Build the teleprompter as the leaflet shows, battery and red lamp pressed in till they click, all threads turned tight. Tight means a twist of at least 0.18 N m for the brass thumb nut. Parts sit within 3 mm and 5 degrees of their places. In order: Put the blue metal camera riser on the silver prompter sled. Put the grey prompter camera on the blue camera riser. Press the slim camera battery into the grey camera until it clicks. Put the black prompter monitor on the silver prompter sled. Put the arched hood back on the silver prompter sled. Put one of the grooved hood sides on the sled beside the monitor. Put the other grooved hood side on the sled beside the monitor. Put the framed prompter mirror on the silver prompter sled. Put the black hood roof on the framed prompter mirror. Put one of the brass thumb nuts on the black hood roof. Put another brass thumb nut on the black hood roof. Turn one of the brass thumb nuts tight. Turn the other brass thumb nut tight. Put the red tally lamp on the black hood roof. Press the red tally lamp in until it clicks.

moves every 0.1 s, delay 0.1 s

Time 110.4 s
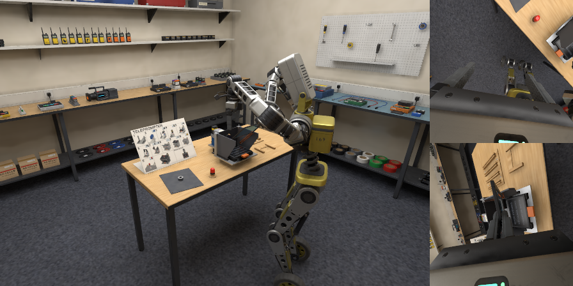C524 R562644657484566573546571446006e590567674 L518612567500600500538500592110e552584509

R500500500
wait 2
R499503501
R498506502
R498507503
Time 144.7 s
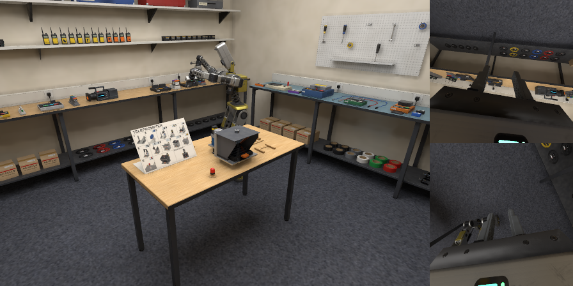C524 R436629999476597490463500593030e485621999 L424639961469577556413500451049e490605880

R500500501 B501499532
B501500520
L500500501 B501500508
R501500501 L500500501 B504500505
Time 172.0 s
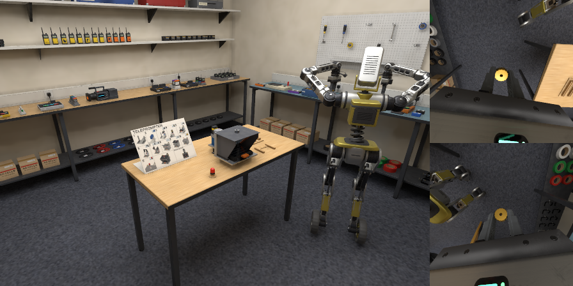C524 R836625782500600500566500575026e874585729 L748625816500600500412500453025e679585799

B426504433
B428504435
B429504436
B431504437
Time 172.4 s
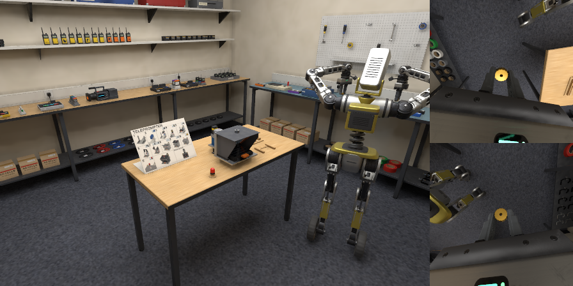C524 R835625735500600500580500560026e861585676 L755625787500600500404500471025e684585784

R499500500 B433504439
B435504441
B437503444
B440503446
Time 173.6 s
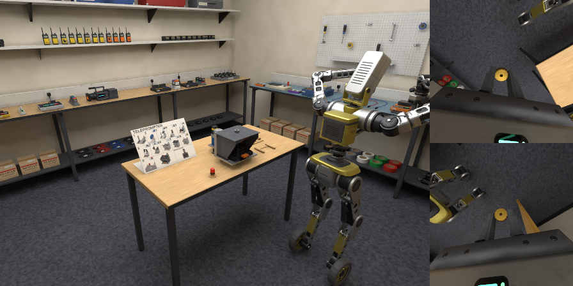C524 R798625639500600500598500519026e794585571 L749625720500600500401500516025e684585748

B475500478
B480500482
R501500501 B484500486
L500501501 B489500490
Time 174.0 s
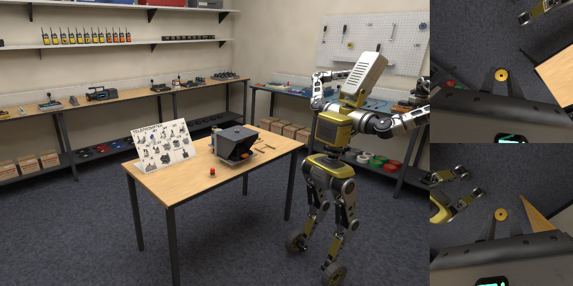C524 R790625627500600500599500513026e779585559 L746625711500600500403500523025e683585743

B494500494
hold
hold
hold
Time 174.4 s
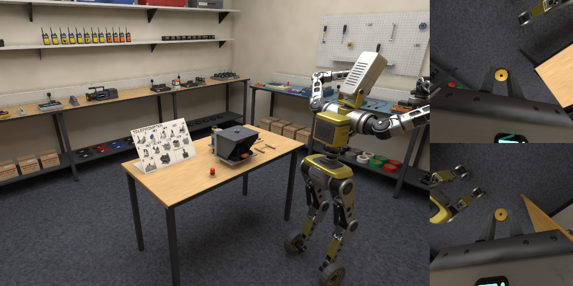C524 R788625625500600500599500511026e775585555 L745625709500600500403500524025e682585741

hold
hold
B500500501
B500500505
B499500512
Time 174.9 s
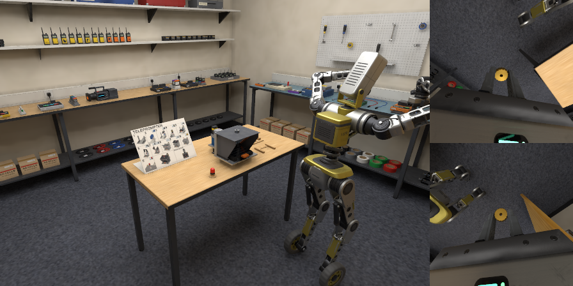C524 R788625625500600500599500511026e775585556 L745625710500600500403500524025e682585741

B498500519
B497500525
B497500531
R500500501 B497500537
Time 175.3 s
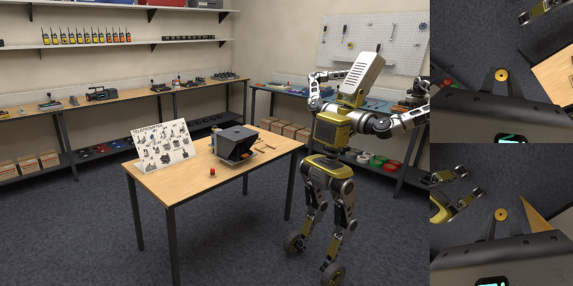C524 R787625632500600500598500518026e778585561 L739625713500600500402500518025e675585741

L499500501 B496500543
B496500548
B495500554
B495499559
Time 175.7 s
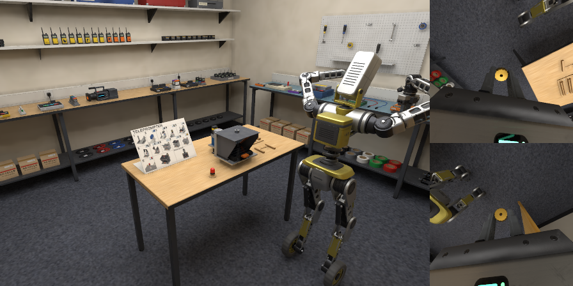C524 R783625646500600500595500531026e784585573 L724625720500600500400500504025e659585739

B494499563
B494500567
B494500571
R499500501 B494500575
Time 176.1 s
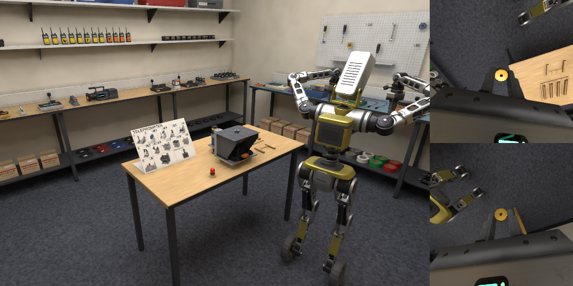C524 R775625664500600500587500549026e790585593 L702625725500600500401500484025e635585731

B493499578
B492499580
B492499581
B493500583
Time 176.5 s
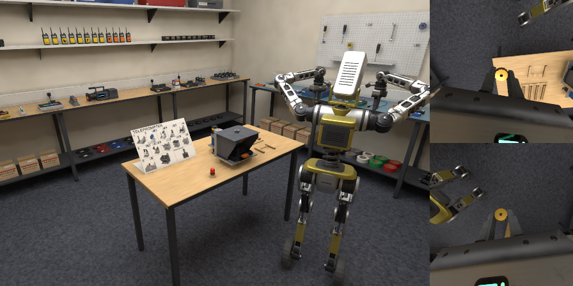C524 R760625684500600500573500568026e791585618 L675625726500600500408500461025e608585716

L499500500 B493500584
B493499584
B492499584
B492499583
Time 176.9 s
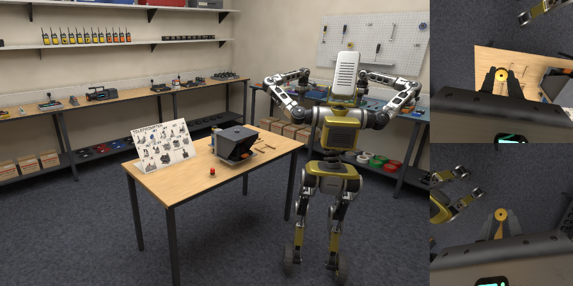C524 R739625701500600500553500585026e786585645 L646625720500600500421500439025e584586693

B493500582
B493500580
B493500578
B493499575
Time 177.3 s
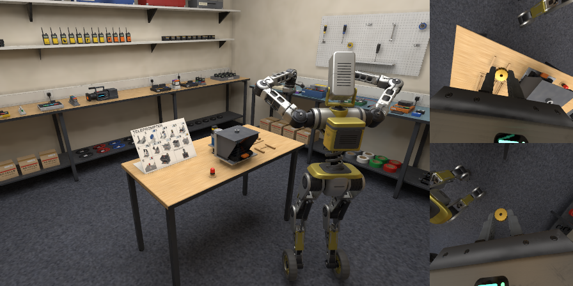C524 R715625711500600500531500595026e775585669 L620625706500600500438500421025e567586665

B494499572
B494499569
B494500565
L501500500 B495500560
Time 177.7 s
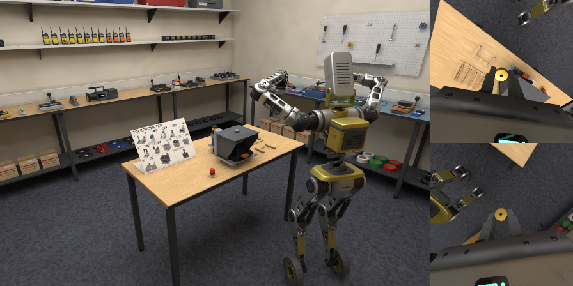C524 R693625716500600500509500600026e760585687 L602625690500600500457500410025e558586638

B495500555
B496500550
R501500500 B496500545
B496500539
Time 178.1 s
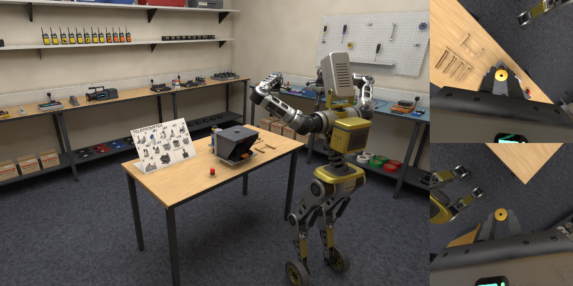C524 R676625715500600500493500600026e746585699 L590625675500600500472500404025e556585616

B497500533
B498500526
L500500501 B498500520
R501500500 B499500514
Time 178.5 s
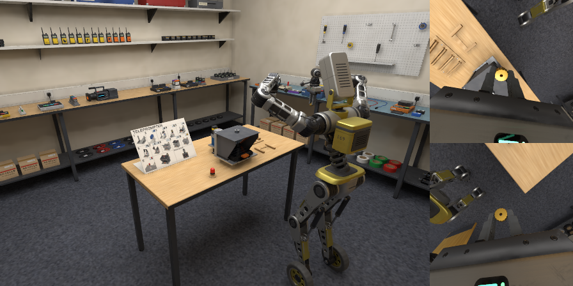C524 R666625714500600500483500599026e737585705 L585625666500600500481500402025e556585603

L501500501 B499500508
B502500506
B510500514
R500500501 B520500529
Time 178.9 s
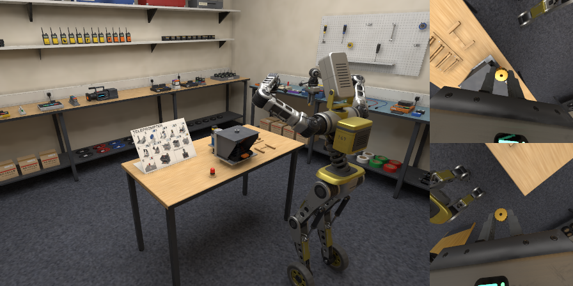C524 R664625714500600500481500598026e734585707 L583625664500600500484500401025e557585599

R498501502 L497501501 B529501544
R497501501 B537502556
L499500499 B543502564
B546503569
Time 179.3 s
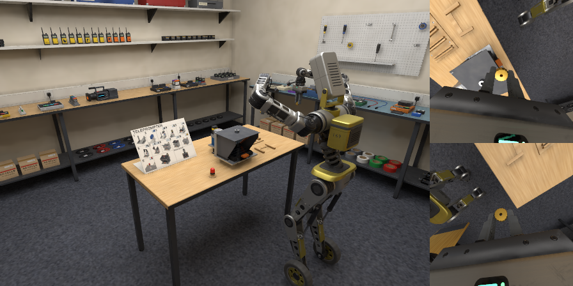C524 R640625722500600500467500594026e715585723 L568625662500600500498500400025e552585594

B547503570
L499500499 B545503568
B540502562
B534502552
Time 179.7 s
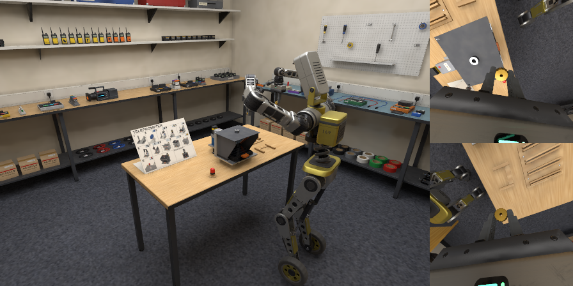C524 R604625729500600500448500585026e677585745 L546625654500600500519500402025e544586585

B526501539
B516501525
R502499500 L502499501 B506500511
R503499500
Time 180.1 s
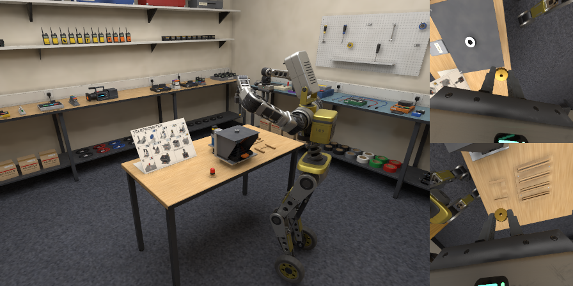C524 R585625729500600500439500579026e653585754 L535625649500600500529500404025e541586578

L502499501
hold
hold
hold
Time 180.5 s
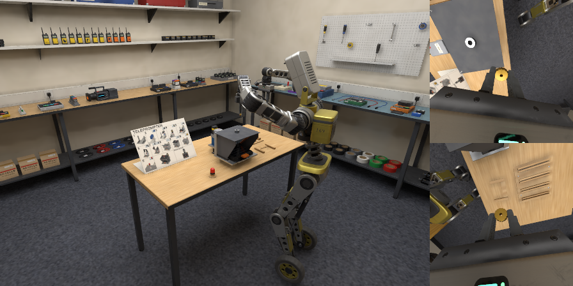C524 R587625729500600500439500579026e653585754 L536625649500600500529500404025e542585579

hold
L490508508500495500500
L479517517500489500500
L468527526500483500500
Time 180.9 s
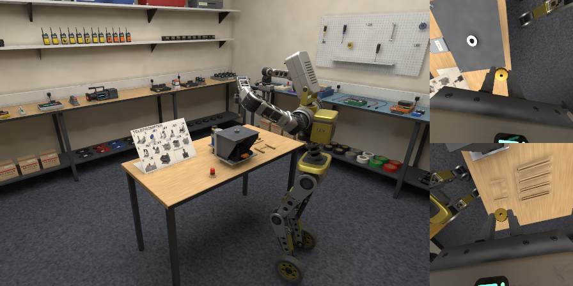C524 R587625729500600500439500579026e653585754 L533627651500600500534500406025e541586580

L460533533500478500500
L456536535500476501500
L455537536500475501500
L454537536501475501500
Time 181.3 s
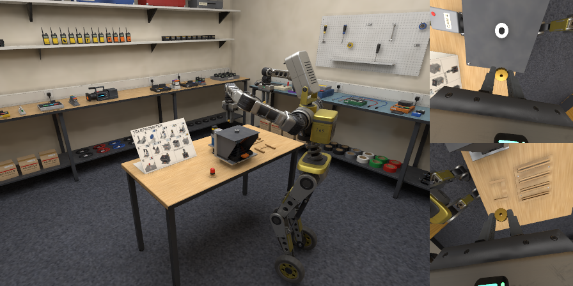C524 R586625729500600500439500579026e653585754 L516642665501600499563499422025e536590594

L455536536501476501500
L464530529500481501500
L474522521500486501500
L486510511501492502500
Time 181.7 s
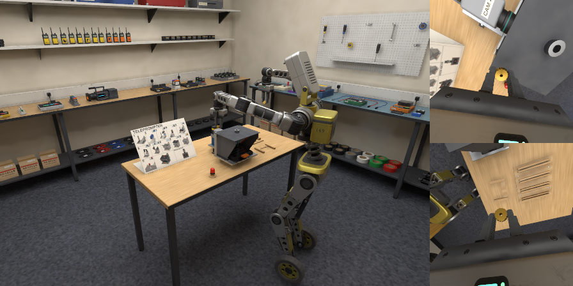C524 R586625729500600500439500579026e653585754 L500656679501600499584499446025e535600615

hold
L500499500
hold
hold
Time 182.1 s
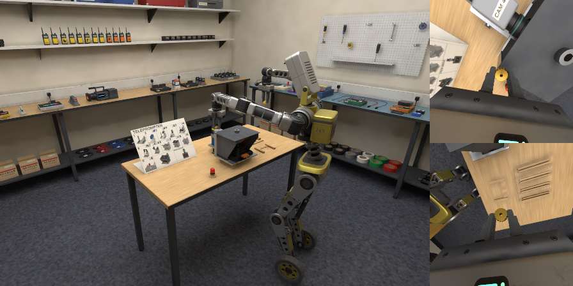C524 R586625729500600500439500579026e653585754 L497658681500600500586501450025e535602619

hold
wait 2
L497503494500500499500
L494505489499499499500
L495506491
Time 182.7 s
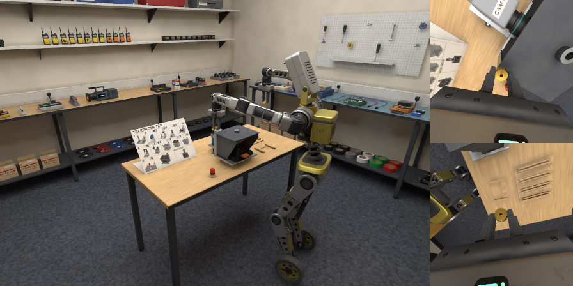C524 R587625729500600500439500579026e653585754 L496658679500600500587500450025e535602619

L499506497500500500500
L501507500
L500506500
L500506500
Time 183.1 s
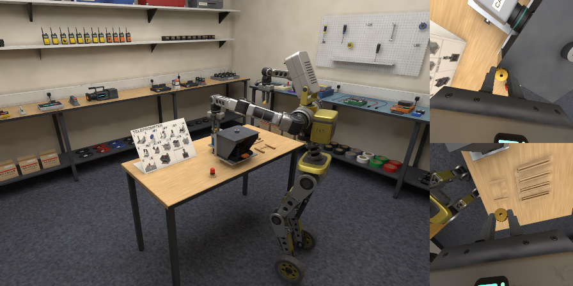C524 R587625729500600500439500579026e653585754 L496661678501600500587499450025e534604617

L500506500
hold
hold
hold
R490508497497500504500
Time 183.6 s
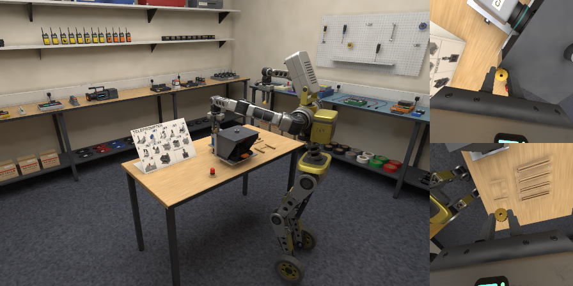C524 R587625729500600500439500579026e653585754 L496663678500600500587500450025e534604617

R477516494493499509500
R464526490488499514500
R453533487484499519500
R449537485483498521500
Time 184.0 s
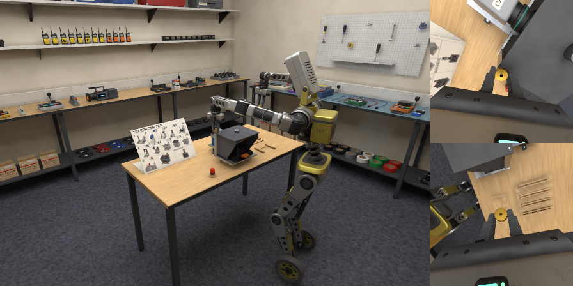C524 R575634726485598487438501579026e651590756 L496663678500600500587500450025e534604617

R448536486483498522500
R448535486482499522500e489533508
R450533487483499521500
R462526489487500517500
